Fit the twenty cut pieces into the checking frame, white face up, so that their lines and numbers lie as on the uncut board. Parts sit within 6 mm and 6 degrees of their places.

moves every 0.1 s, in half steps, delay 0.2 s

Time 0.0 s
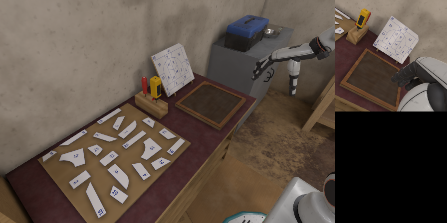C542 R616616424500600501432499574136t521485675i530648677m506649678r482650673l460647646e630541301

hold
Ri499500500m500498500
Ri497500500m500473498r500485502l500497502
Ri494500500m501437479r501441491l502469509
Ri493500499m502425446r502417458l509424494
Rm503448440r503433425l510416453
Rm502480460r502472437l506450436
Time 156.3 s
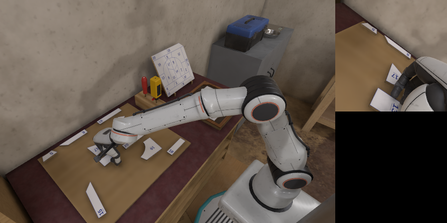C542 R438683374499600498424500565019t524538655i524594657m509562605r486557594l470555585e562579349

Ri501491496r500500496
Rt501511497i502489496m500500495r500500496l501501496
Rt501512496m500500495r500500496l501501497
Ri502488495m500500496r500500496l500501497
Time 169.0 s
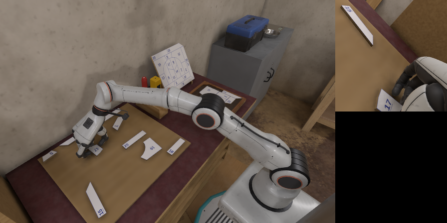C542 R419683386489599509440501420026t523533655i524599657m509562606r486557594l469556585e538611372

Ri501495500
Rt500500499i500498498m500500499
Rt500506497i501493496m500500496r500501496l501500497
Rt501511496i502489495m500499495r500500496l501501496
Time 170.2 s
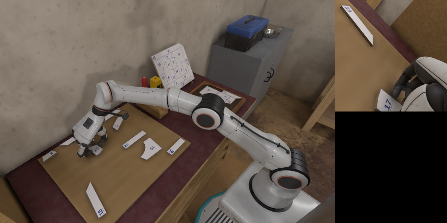C542 R419683386489599509440501420019t524537655i524592657m509562594r486558584l470558576e538611372

Rm500501497r499502498l500501498
R504496498
hold
Rm500501499r500502498l500500499
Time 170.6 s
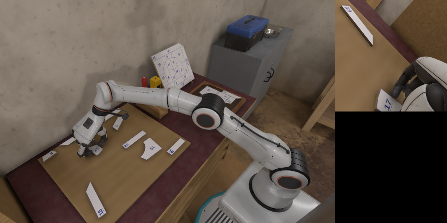C542 R419683386489599509440501420019t524537655i524592657m509563590r486559581l469559573e538611372

hold
hold
R504478500
R510458503500502500500
R521442510500516500500
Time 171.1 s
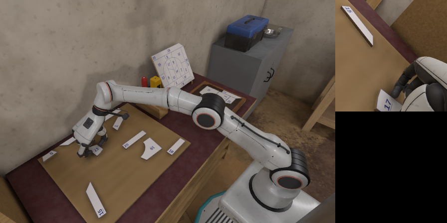C542 R419682385489599509440501420019t524537655i524592657m509564589r486561579l469559572e538611372

R533440512500530500500
R547442517500538500500
R555452520500538498500
R560460524500538498500
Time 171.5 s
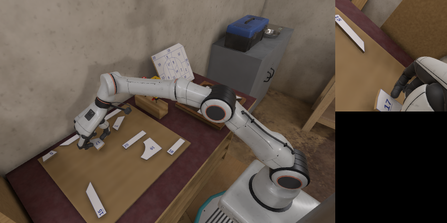C542 R424671388491599510428500430019t524537655i524592657m509564589r486561579l469559572e544601371

R564466525502536500500
R566472525502536500500
R566476525500538498500
R568480527500538498500
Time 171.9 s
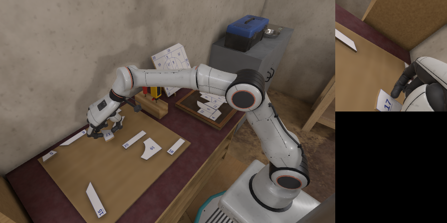C542 R437663393494599512411500454019t524537655i524592657m509564589r486561579l469559572e560584366

R568484529502536498500
R568486527502536498500
R570488529500538498500
R570488529500538498500
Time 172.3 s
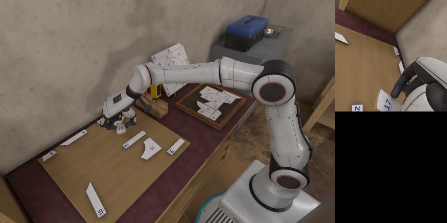C542 R451659400498599513402500481019t524537655i524592657m509564589r486561579l469559572e574574361

R570488529502538498500
R568490527502536496500
R570490527502536496500
R570492529502538498500
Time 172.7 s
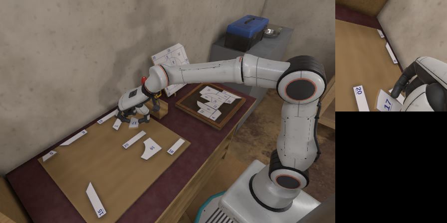C542 R466657406501599512400500510019t524537655i524592657m509564589r486561579l469559572e587569356

R570490529500538498500
R570490529500538496500
R570490531502538496500
R568488531502538496500
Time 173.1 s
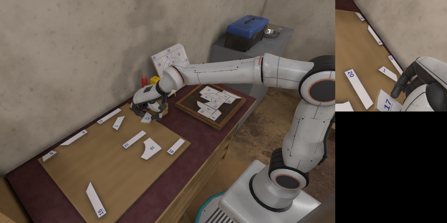C542 R481655412504599510407500537019t524537655i524592657m509564589r486561579l469559572e598566351

R570484529500538496500
R568482529500538498500
R568482531502538496500
R566482537502538496500
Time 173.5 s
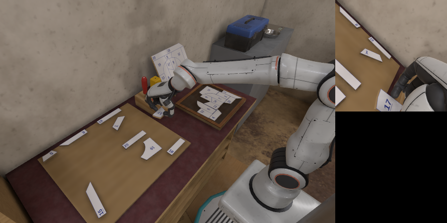C542 R496653418507599508421500562019t524537655i524592657m509564589r486561579l469559572e607565346

R563484541502538496500
R561488545500538496500
R561490549500540496500
R557496550500538496500
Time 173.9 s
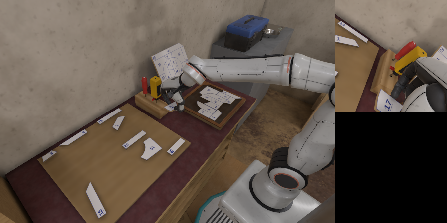C542 R510650426509599506442500582019t524537655i524592657m509564589r486561579l469559572e612565343

R554500554502538498500
R554502556502538498500
R554504556500538496500
R554508556500538496500
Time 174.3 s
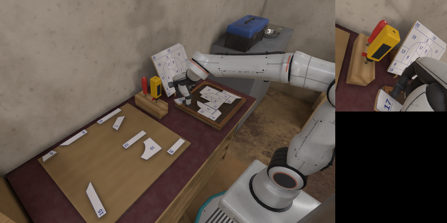C542 R522649437510600502468501595019t524537655i524592657m509564589r486561579l469559572e612565343

R552512556502540498500
R552514554502540498500
R552518556502538496500
R550520556502538496500
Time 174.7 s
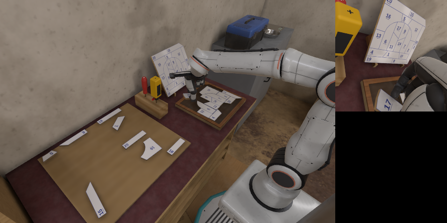C542 R533652448510600499496501600019t524537655i524592657m509564589r486561579l469559572e608565347

R550524554500538498500
R548530552500538498500
R546534551502538498500
R543540547502538498500
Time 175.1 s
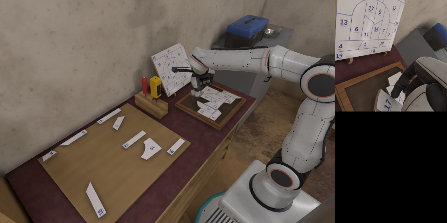C542 R544657460509599496524502597019t524537655i524592657m509564589r486561579l469559572e602566353

R541546543502538498500
R534554535502538498500
R524558526500536498500
R515554517500526498500
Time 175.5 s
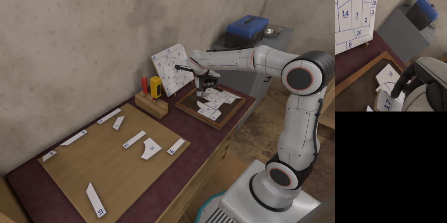C542 R552666469507600494551502586019t524537655i524592657m509564589r486561579l469559572e596568363

R510542507502516498500
R504520500
hold
hold
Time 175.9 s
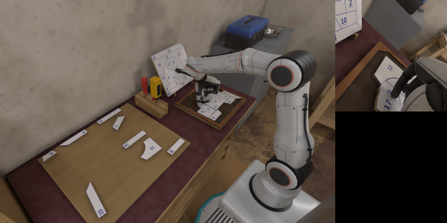C542 R555676473507599493565501576019t524537655i524592657m509564589r486561579l469559572e590572372

hold
hold
hold
R500500498
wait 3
R502504498500502500500
R502510498500504500500
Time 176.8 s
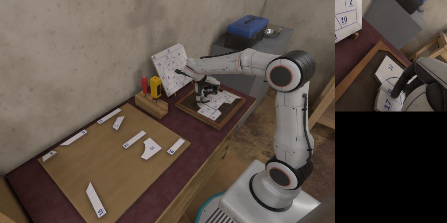C542 R555677472507599493565501576019t524537655i524592657m509564589r486561579l469559572e590572372

R500510498500504500500
R500506498
R502502498502500498500
R502502496504498496500
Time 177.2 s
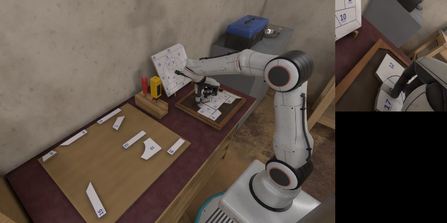C542 R555679472507599493567501574019t524537655i524592657m509564589r486561579l469559572e589572373

R500502496504498496500
Rt501511496i501490496
Rt500504499i500497499
Rt500499500i500501500
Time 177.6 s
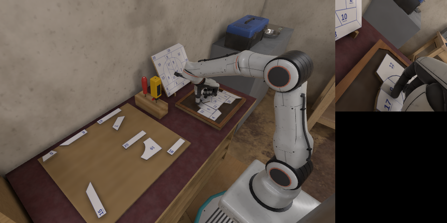C542 R555679472509599495566498575019t524537655i524592657m509564589r486561579l469559572e589572373

Rt500498500
R502500498t500497500i500502500
Ri500504500m500499505r500498503l501498503
Rt500500499m500499508r500498505l500498505
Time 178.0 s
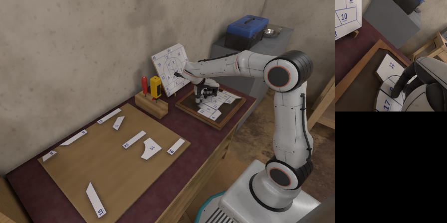C542 R555679472509599495566498575021t524536655i524593657m509564589r486561579l469559572e588572373

Rt500501500m500499508r500497510l501498508
Rm500500509l501498506
Rm500500508r500500505l500500504
Rm500499506r500500503l500500502
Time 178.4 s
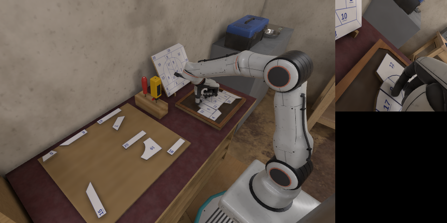C542 R555680472509599495566498575023t524535655i524597657m509562597r486558587l469557579e588572373

Rr500500503l501500502
Rl501500502
R502496498r500499502l501500502
R498478498500498500500m500500501l500499502
R492458493500494500500
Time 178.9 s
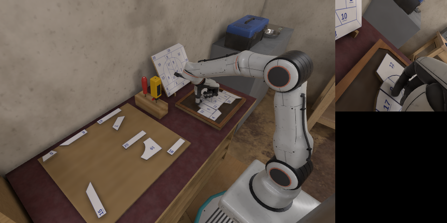C542 R555680472509599495566498575022t524536655i524597657m509561605r486558592l470556583e588572373

R477438480500482500500
R458430465500470502500t500501500i500499500l501500500
R443436450502462502500
R438452439500462502500
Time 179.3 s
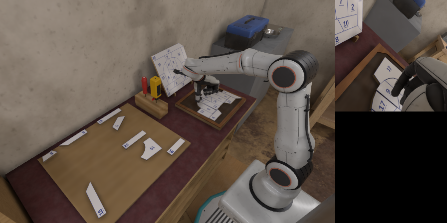C542 R553672470510599496561497579022t524536655i524597657m509561606r486557594l469555585e591571369

R437462431500462502500
R437468427500460504500
R441474424498460504500
R444478420498462504500
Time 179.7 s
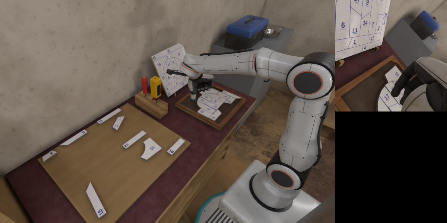C542 R540660458510600500536497593021t524536655i524596657m509561606r486557594l470555585e597567357

R444480418498462504500
R442482420498462504500
R435486427496462504500
R429490433496462504500
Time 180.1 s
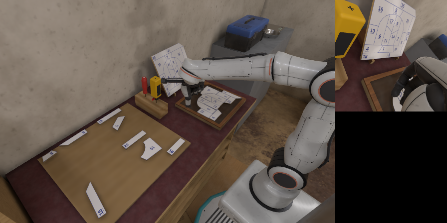C542 R527655441508600503508497600021t524536655i524596657m509561606r486557594l470555585e605565348

R420492442496460504500
R413492454496460504500
R408496467496462506500
R403498481496462506500
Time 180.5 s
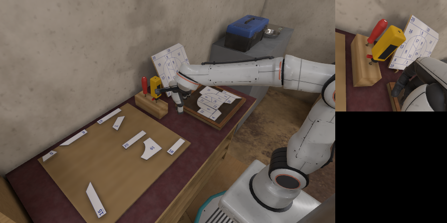C542 R511652426506600504478498598021t524536655i524596657m509561606r486557594l470555585e608565345

R400500493498462504500
R400502501498462504500
R401506509496462506500
R401508515496460506500
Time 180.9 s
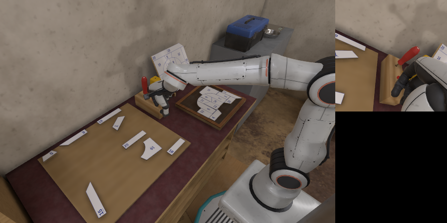C542 R490652420505600504451499587021t524536655i524596657m509561606r486557594l470555585e599566349

R402512519498460506500
R402518521498462506500
R406526523496462506500
R408534525496462506500
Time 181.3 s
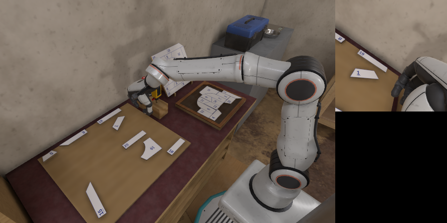C542 R468653422504600503428501569021t524536655i524596657m509561606r486557594l470555585e585569357

R414548526498462506500
R424558525498462506500
R440572522496462506500
R457580519496464506500
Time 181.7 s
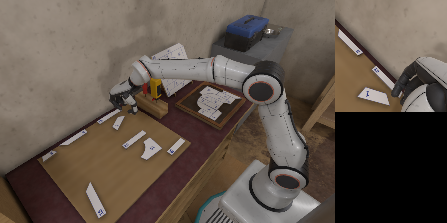C542 R448661426503600501411502546021t524536655i524596657m509561606r486557594l470555585e568579367

R475572512498474506500
R492552505498486506500
R502526504
R504510504
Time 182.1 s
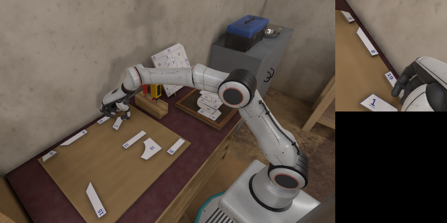C542 R437676429502600500402502521021t524536655i524596657m509561606r486557594l470555585e557590376

hold
R502500500
hold
hold
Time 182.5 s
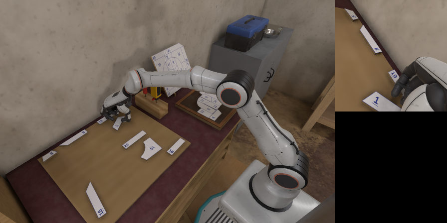C542 R437680430500600499402500519021t524536655i524596657m509561606r486557594l470555585e557591377

hold
R504498500
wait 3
R502504502
R502508502502498500500
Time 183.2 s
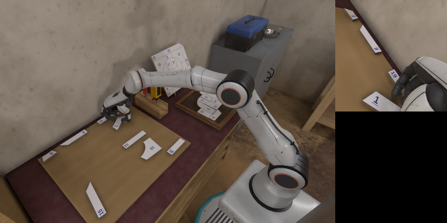C542 R437680430500600499402500519021t524536655i524596657m509561606r486557594l470555585e557591377

R502512500
R502508498
R504504500
hold
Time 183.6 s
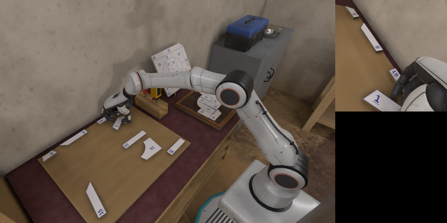C542 R437682430500600500402500518021t524536655i524596657m509561606r486557594l470555585e556592377

R502498500
Rt500503500i500497500
Rt501508500i501491500
Rt500502500i500499500
Rt500503499i500497499m500500498r500500499l500500499
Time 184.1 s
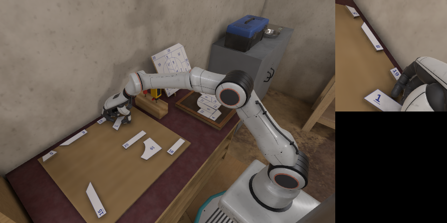C542 R437683430500600500402500518020t524537655i524595657m509561606r486557594l470555585e556592377

Rt500506497i501494497m500500496r500500496l500500496
Rt501511496i502489495m500499495r500500496l501500496
Rm500500495r500500496l501501496
Rt501512496i502488495m500500495r500500496l501501496
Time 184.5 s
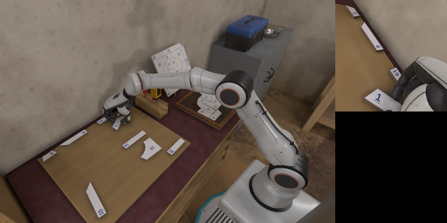C542 R437683430500600500402500518013t524542654i525591656m509561603r486557592l470555583e556592377

Rm500500496r500500496
Rm500500496r500501496l500501497
Rt501512495m500500496r500501496l500501497
Rm500500496r499501496l500501497
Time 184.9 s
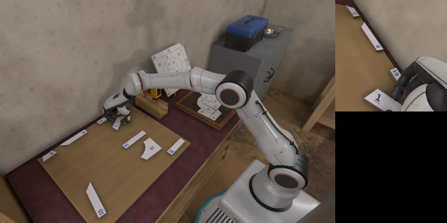C542 R437683430500600500402500518013t524542655i525591656m509561597r486557586l470556578e556592377

Rm500501496r499501497l500501497
R504496500
R506480498m500502498r500502498l500501498
R514458495
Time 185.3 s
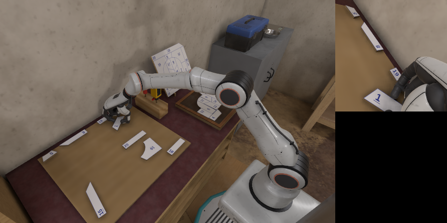C542 R437683430500600500402500518013t524542655i525591656m509562592r486558582l469558574e556592377

R539438487
R566434477m500501499r499502499
R586446470
R598464469
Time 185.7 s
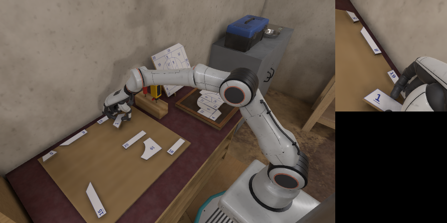C542 R441675429500600500402500518014t524542655i525591656m509564590r486559580l469559572e561587375

R608480470
R610488474498500498500
R612494478496504498500
R613496486496508498500
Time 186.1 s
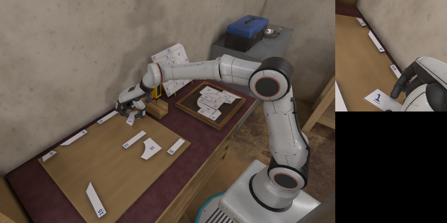C542 R461667423499600501402498519014t524542655i525591656m509564589r485561579l469559572e578574366

R615498494498510496500
R614498504498512496500
R611498514498512496500
R611496524498514496500
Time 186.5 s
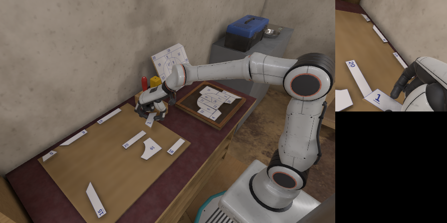C542 R485666420498600500403498524014t524542655i525591656m509564589r485561579l469559572e595567356

R608496536498514496500
R607496544498514498500
R601498547498514498500
R601498551498514496500
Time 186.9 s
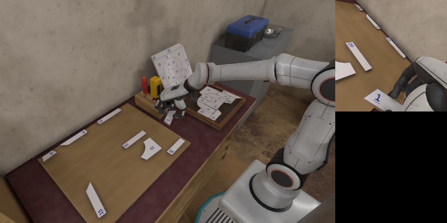C542 R508665425498600500406499534014t525542655i525591656m509564589r485561579l469559572e607565348

R598500553498512496500
R600504555500514496500
R600506553500514496500
R601508551500514498500
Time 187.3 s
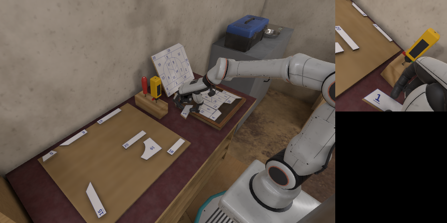C542 R529664436498600499410499543014t524542655i525591656m509564589r485561579l469559572e611565343

R603512550500514498500
R605516546498514496500
R605518542498514496500
R603522540500514498500
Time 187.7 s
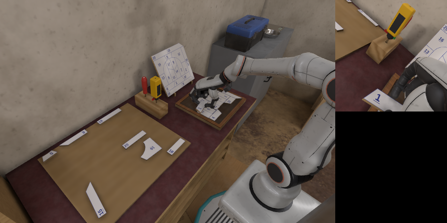C542 R551666447498600499415499552014t525542655i525591656m509564589r485561579l469559572e611565343

R602528535500514498500
R596532531500514498500
R575534523500510496500
R547530513500506496500
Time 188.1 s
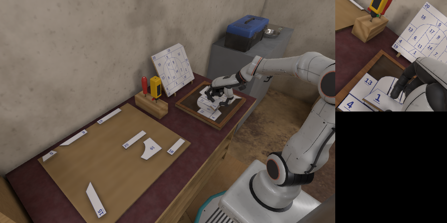C542 R573671456498600498421499561014t525542655i525591656m509564589r485561579l469559572e611565347

R524520506
hold
hold
hold
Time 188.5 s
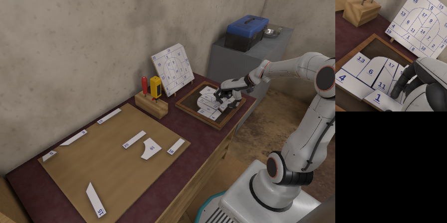C542 R584677459499600498424500565014t525542655i525591656m509564589r485561579l469559572e611565351

hold
R500500500
R498500500
hold
hold
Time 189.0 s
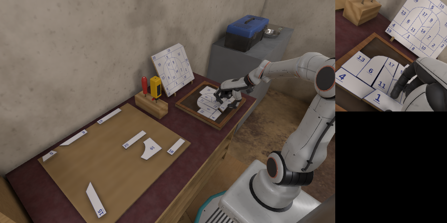C542 R584677459499600499424501565014t525542655i525591656m509564589r485561579l469559572e611565351

hold
R502502500500502498500
R502506500
R500506498500502498500
R500506498
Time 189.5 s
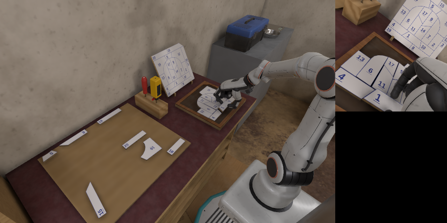C542 R584677459500600499424501565014t525542655i525591656m509564589r485561579l469559572e611565351

R500504498
R500506500
R498506500504500504500
R498506502507500509500
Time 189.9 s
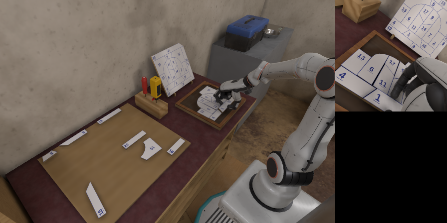C542 R584679459501600499425502566014t525542655i525591656m509564589r485561579l469559572e611565351

R500504500507500509500
R500502500t501509496i501491497
R500502500502500502500t500503499i500497499
Rt500499500i500501500
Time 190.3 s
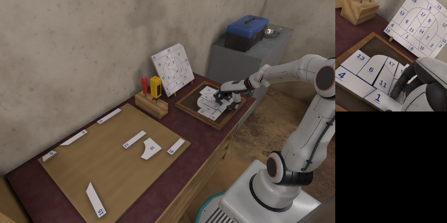C542 R584680460496600502425495566014t525542655i525591656m509564589r485561579l469559572e611565351

Rt500498500
Rt500497500i500502500
Rt500498500i500502500m500498505r500499502l500499502
Ri500502500m500499508r500497509l501497507
